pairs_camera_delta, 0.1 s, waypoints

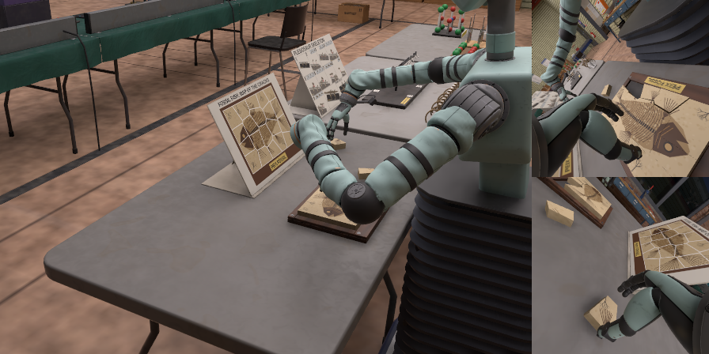R 260 -152 1977, -2 90 43, -77 26 -59, 61, tips 13 2 105, 18 76 106, 4 76 106. L 175 18 1511, -1 90 44, -63 33 -70, 55, tips 12 -5 104, 18 -73 106, 3 -73 105. Base. Camera 771, 2 -90 -44

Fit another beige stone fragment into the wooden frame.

R: position x=-1 y=+0 z=+0 rotation rx=-0.1 ry=+0.4 rz=+0.0 grip=+1 thumb thumb_x=+0 thumb_y=+0 thumb_z=+0 index index_x=+0 index_y=+0 index_z=+0 middle middle_x=+0 middle_y=+0 middle_z=+0 | L: position x=-26 y=+11 z=-24 rotation rx=+0.4 ry=-17.8 rz=-8.3 grip=+1 thumb thumb_x=+0 thumb_y=+0 thumb_z=+0 index index_x=+0 index_y=+1 index_z=+0 middle middle_x=+0 middle_y=+0 middle_z=+1 | base forward=+0 left=+0 turn_left=+0.0
